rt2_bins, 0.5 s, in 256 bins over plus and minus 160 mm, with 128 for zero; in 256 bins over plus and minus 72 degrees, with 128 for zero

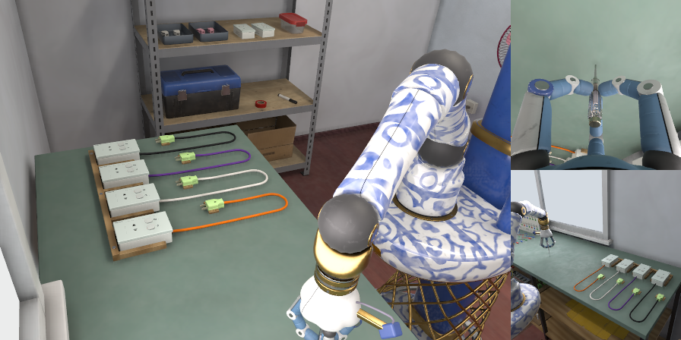R 540 292 84, 1 -1 -100, 100 0 1, 9, tips 0 -13 132, 10 7 132, -11 6 132. Base. Camera 832 635 686, -36 -76 -54, -92 40 5

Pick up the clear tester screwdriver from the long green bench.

0 128 128 168 128 128 128 255 128 126 130 130 129 131 126 129 131 128 128 128
